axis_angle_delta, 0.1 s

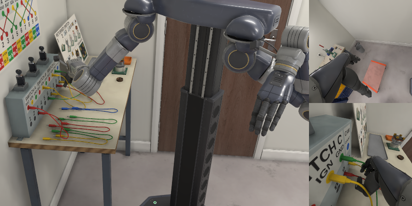R 35 -728 57, 19 -42 -89, -91 -42 0, 6, tips 18 32 106, 18 62 108, 6 44 74, -10 40 66, -21 39 59. L 266 366 406, 0 0 -100, -100 0 0, 96, tips 15 12 123, 21 -106 124, 4 -106 125, -13 -107 122, -28 -104 102. Base. Camera 1074 550 885, -72 -48 -50, -58 81 5

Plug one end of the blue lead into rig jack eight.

right position: -0.5 0.9 2.4; rotation: 0.65 -0.28 0.71 0.7; gripper: 0.0; thumb: 0.0 0.5 0.0; index: 0.1 -0.5 0.0; middle: 0.0 0.0 0.0; ring: 0.0 0.0 0.0; little: 0.1 0.0 0.0
left position: 0.0 0.0 0.0; rotation: -0.29 -0.93 -0.24 0.1
base: 0.0 0.0 0.0
